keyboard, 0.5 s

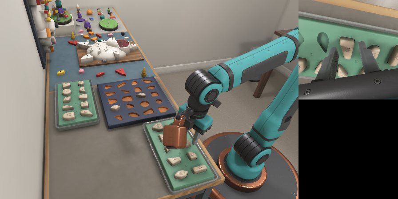R 181 601 528, 0 100 0, 68 0 -74, 38. Base. Camera 673, 4 64 77, 100 -6 0

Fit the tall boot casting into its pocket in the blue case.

> a1 f27 w1 q1
